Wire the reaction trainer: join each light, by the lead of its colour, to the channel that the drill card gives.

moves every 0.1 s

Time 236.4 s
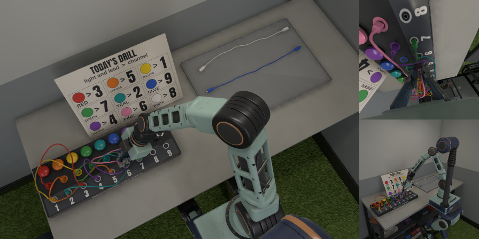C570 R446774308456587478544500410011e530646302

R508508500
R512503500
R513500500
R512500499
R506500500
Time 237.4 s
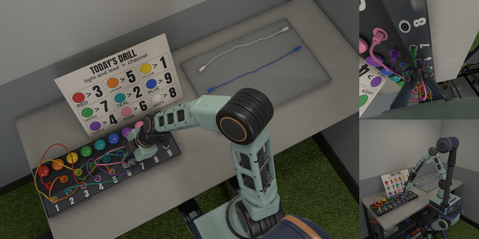C570 R450776308456587478544500410011e532646304

hold
R499495500
R498490500
R497484500
R495480499
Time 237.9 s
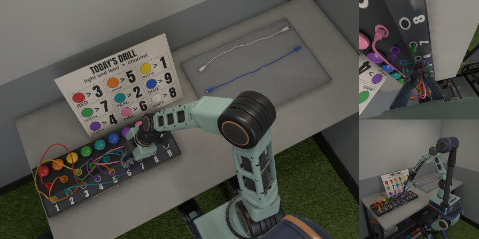C570 R449772308455587478544500410011e533644301

R492481497
R489485495
R489489494
R491494495
R494497497499500501500
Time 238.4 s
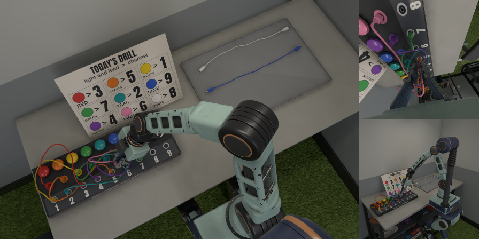C570 R444765305456587478544500410011e532641295

hold
hold
hold
R501504497
R501509494
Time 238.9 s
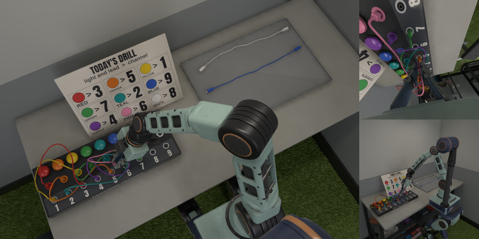C570 R444765304455586477544500410011e532642296

R500515493
R500519494
R500520497
R501518501
R505513505
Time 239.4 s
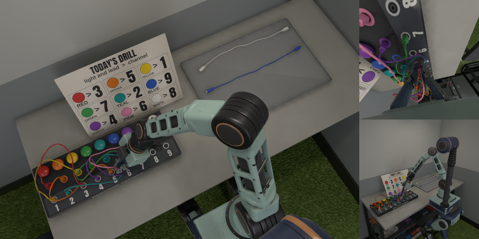C570 R444775302455586477544500410011e529646302

R509507507
R511502509
R511500510
R509499509
R506500506
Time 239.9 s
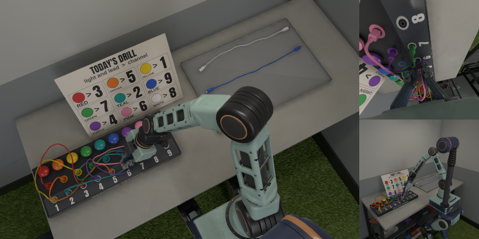C570 R449776307455586477544500410011e532647305

R504500503
hold
hold
R500500500
hold
R500500501501497499500
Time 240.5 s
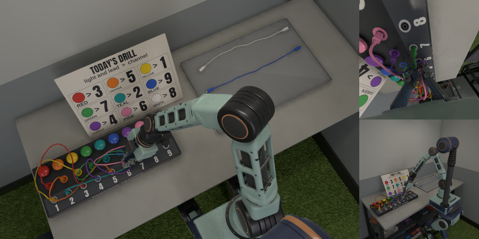C570 R450776308455586477544500410011e533646305

R500500501501494499500
R500500501500491500500
R500500501500488500500
R499500502500486500500
R499500502500487500500
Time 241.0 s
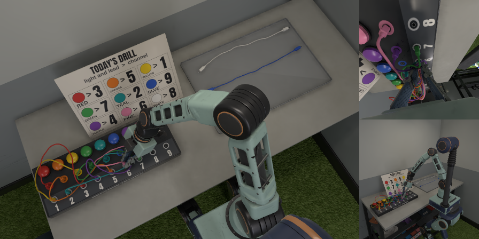C570 R450776308460587470560500420011e531649308

R499500501500489500500
R500501500500492500500
R500502500
R500504501
R499508500500500500500
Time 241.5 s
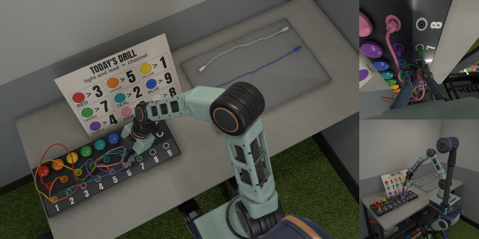C570 R450777309464587465570500428011e529651310

R499511500
R499512500
R499513500
R499510500
hold
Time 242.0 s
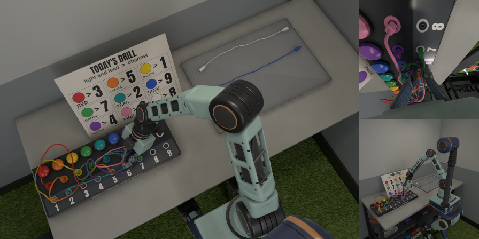C570 R450779309464586464570500428011e529653313

hold
R499505500
R499501500
hold
hold
R500500500500500500500
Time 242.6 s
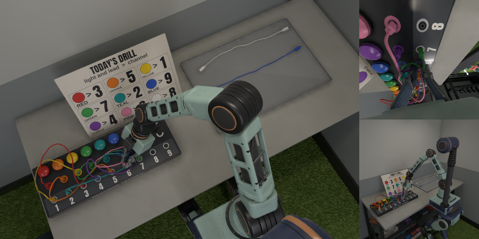C570 R450779309465587465570499428011e529652312

hold
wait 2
R500500500500500500510
R500500500500500500508
hold
hold
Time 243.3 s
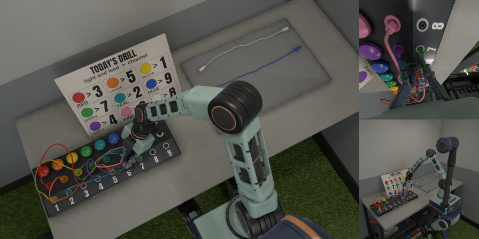C570 R449779309465587465570499428019e529652312

hold
R500495500
R500488500
R500479500
R500472500
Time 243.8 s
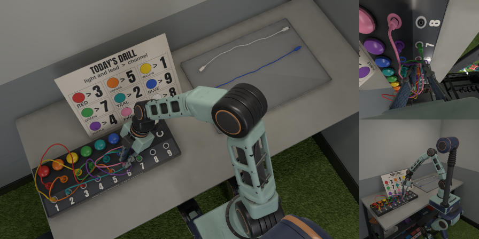C570 R449772309465587465570500428019e530649309

R500469500
R500468500
R500474500
R500481500
R500489500
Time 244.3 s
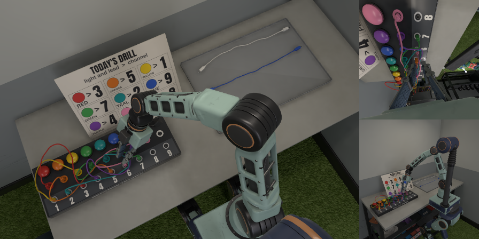C570 R449758309465587465570500428019e535643300

hold
hold
hold
hold
R500500500500500500507
hold
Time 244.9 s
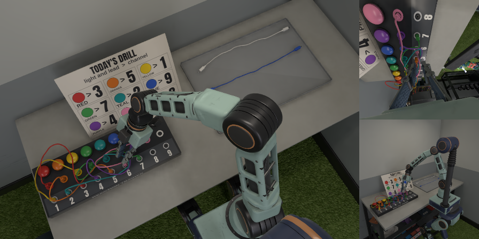C570 R449758309465587465570499428020e535643299

hold
hold
R500499500
R501496501
R503489503
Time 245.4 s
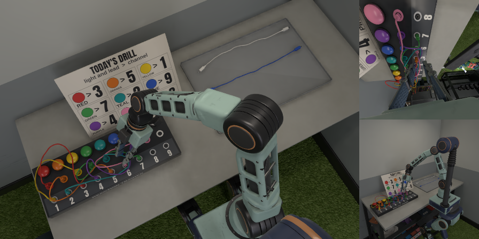C570 R450756309465587465570499428026e535642299

R506481506
R508473507
R508465508
R508459507500500500500
R507454507
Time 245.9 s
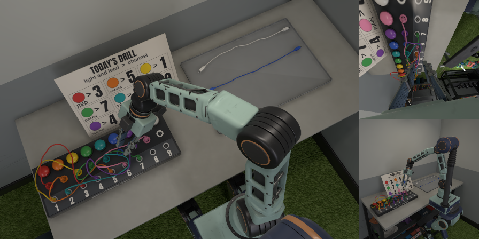C570 R454738313464587466569500428026e540638290

R510457508501500498500
R516466513503501496500
R524479518506502493500
R534493525509502490500
R541502529510503487500
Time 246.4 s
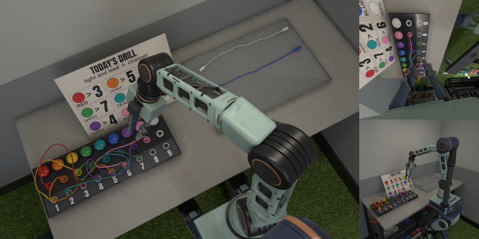C570 R467725323474594477567500426026e544634280

R543507530511504486500
R543509531512504485500
R545510531512504485500
R545509531511504485500
R545509532511504485500
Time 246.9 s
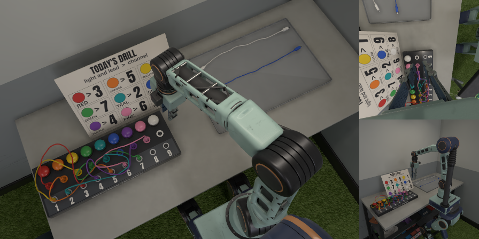C570 R491730341499600499561500421026e546633277

R544510532511503485500
R544512532510502485500
R543514532510502486500
R543515533509502487500
R543515532509502488500
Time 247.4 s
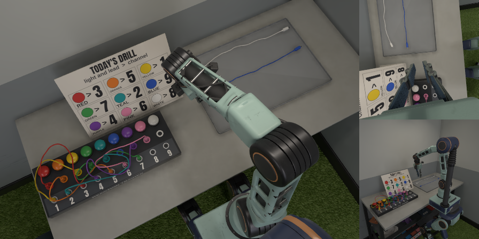C570 R515736359524596516557500418026e545634281

R542515532509502488500
R542516531508501487500
R542516532508501487500
R542515532509501488500
R543516532509502488500
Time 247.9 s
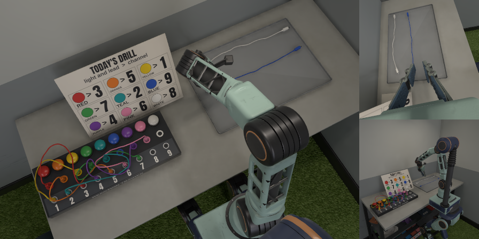C570 R538744377545584529555500416026e544637291

R542516532508502488500
R542516532507501488500
R542516531507500489500
R543517530506500491500
R542518530505500493500
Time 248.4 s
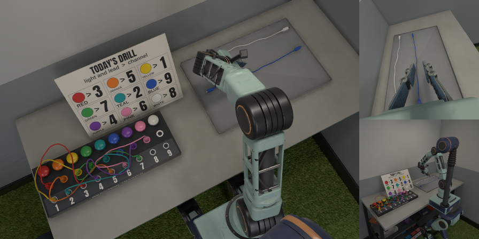C570 R561752395561570537553500415026e541644305

R542519530504500494500
R542519530504499495500
R543519530504499495500e507520527
R543519529503499495500
R542520529503499495500
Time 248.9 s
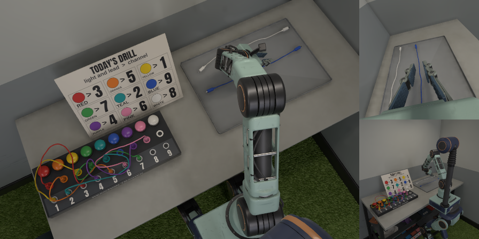C570 R584762411567561541552499415026e544655320

R541519529503499495500
R542519530503499495500
R542519530504499496500
R541520528504499496500
R538522526503499496500
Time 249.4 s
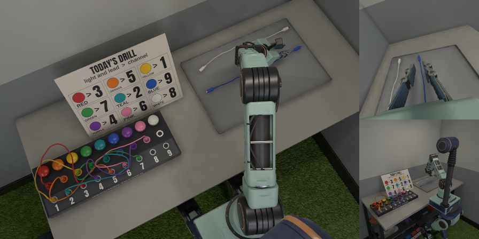C570 R607772428572553545553500415026e548670334

R531523522502499497500
R522521516502499498500e511525515
R512516508
R505511504
R501505502
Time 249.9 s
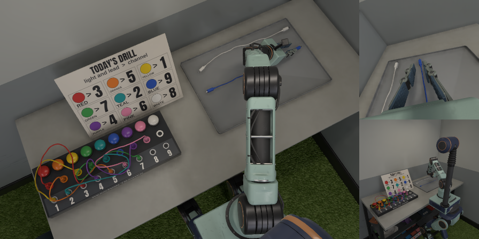C570 R615780434573550546553500415026e552682341

R500503500
hold
hold
hold
R506504504
R514508508500501499500
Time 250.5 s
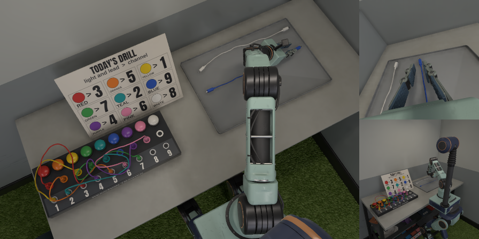C570 R616781434573550546553500415026e553683342

R521513512
R523516514500501500500
R519515510
R510513506
R504510503
